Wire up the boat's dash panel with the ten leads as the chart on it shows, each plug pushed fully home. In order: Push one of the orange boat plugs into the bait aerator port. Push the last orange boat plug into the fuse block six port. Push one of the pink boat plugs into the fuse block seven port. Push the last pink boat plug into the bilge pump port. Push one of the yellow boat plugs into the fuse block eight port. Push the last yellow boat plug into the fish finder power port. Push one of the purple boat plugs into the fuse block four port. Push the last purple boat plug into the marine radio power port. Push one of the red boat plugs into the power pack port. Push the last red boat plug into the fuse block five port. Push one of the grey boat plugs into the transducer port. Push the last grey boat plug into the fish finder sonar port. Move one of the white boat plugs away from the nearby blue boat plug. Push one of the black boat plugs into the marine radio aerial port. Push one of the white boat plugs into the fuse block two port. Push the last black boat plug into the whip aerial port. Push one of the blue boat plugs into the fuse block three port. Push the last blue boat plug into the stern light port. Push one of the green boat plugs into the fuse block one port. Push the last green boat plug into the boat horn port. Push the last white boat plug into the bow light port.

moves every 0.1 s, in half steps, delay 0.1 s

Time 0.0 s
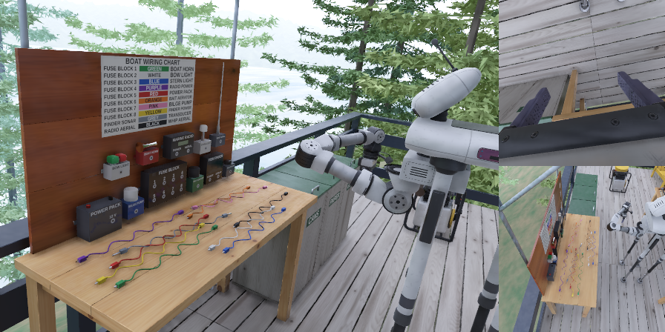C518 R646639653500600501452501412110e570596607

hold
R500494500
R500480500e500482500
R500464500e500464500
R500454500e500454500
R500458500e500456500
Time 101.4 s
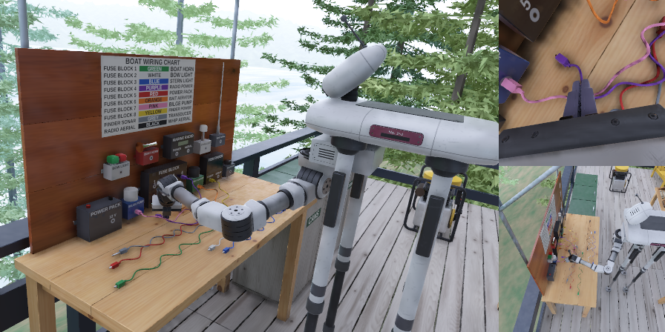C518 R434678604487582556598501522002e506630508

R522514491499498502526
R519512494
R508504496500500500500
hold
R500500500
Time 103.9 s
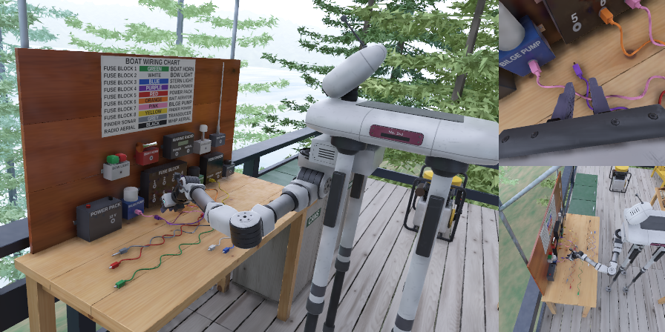C518 R434671606454571553576501565025e513631502

hold
R497502503500498500497
R485510512500490500500
R473518523500482500500
R465524528499478502500
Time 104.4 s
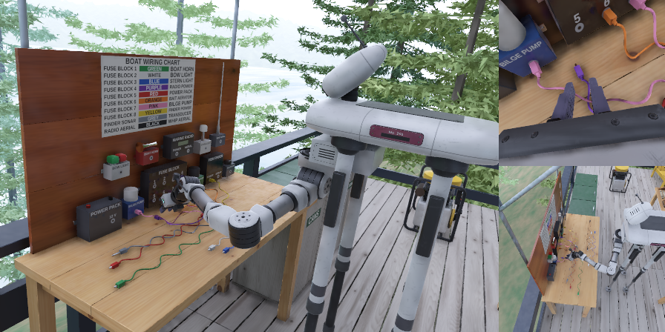C518 R432672608452571552574501568024e512632503

R463526528499478502500
R466530525500476500500
R471534522500478500500
R480540514500486500500
R487540508
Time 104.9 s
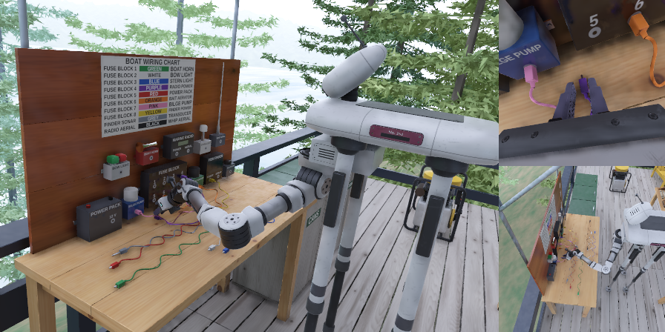C518 R423680615443571541559501580022e505639513

R494526504
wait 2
R502502501
R502502501500500500478
hold
R502502501500500500500
hold
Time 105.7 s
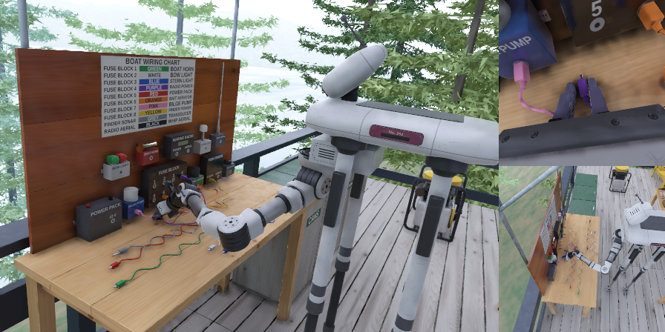C518 R422684615442570541558501581022e505642515

hold
hold
R501500496
R506486494
R513468492500498500500
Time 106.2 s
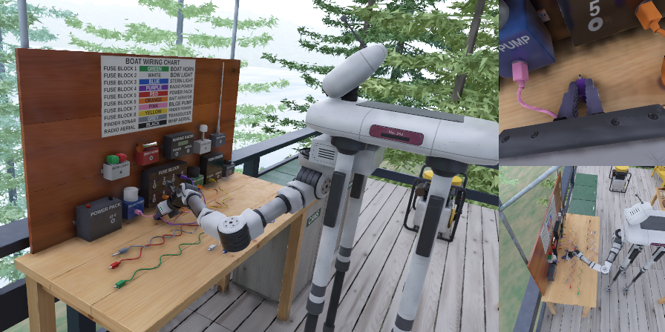C518 R423684615442570541558501581013e505642515

R522444492500496500500
R530430498
R532418511500498500500
R532416530500498500500
R531420546500496500500
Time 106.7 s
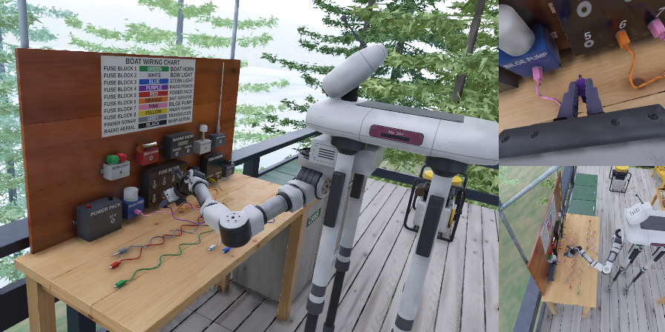C518 R429668616441570540556501583013e505637512

R527424558
R526426561500498500500
R528426562500498500500
R532428561500496500500
R535428558e464448551
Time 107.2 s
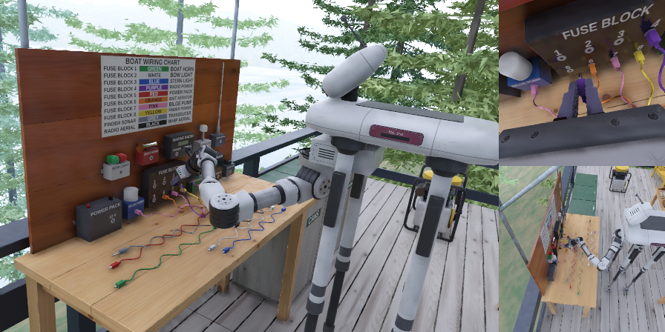C518 R437648630440570538554501584013e495627522

R538428557500498500500
R538428555500498500500
R538430557500496500500
R531436559
R507456561500498500500
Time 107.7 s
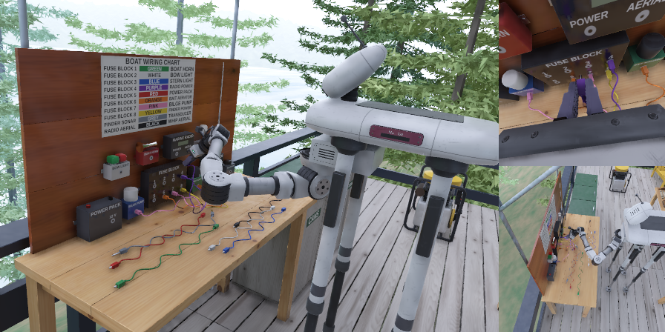C518 R446630646439570536552501586013e487613536

R481480555500498500500
R469500540
R473510523
R484508509
hold
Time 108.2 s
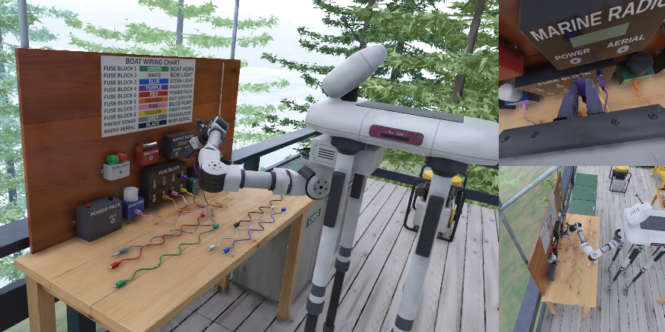C518 R442627656438570535551501586013e483609548

hold
hold
hold
R485498506500498500500
R472496509
R471496511
